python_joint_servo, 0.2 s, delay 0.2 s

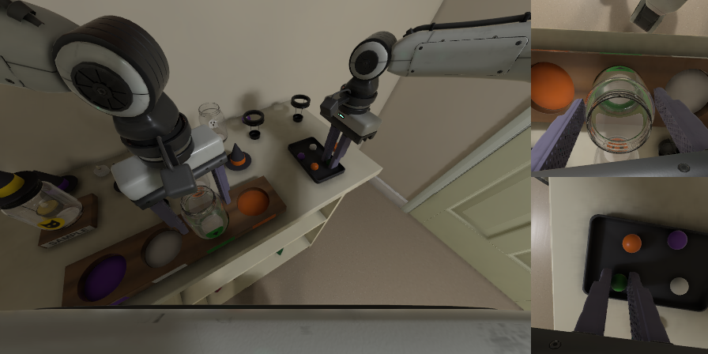R joints 111 35 -115 93 107 -77 115, 496 -186 936, 0 0 -100, 89 45 0, 21. L joints 127 36 -111 130 114 -74 126, 309 122 987, 0 0 -100, -66 75 0, 86. Torso joints 346. Base. Head 0 52. Camera 145 0 1308, 61 0 -79, 0 -100 0
right.servo_j([1.937, 0.611, -2.013, 1.618, 1.864, -1.344, 2.008])
right.gripper.move(0.021)
left.servo_j([2.213, 0.631, -1.939, 2.268, 1.997, -1.289, 2.204])
left.gripper.move(0.086)
torso.move(0.346)
base.move(0.000, 0.000, 0.000)
head.move(0.000, 0.909)

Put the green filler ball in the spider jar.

right.servo_j([1.962, 0.614, -1.996, 1.617, 1.883, -1.377, 2.005])
right.gripper.move(0.019)
left.servo_j([2.239, 0.639, -1.907, 2.249, 2.044, -1.327, 2.183])
head.move(-0.002, 0.907)
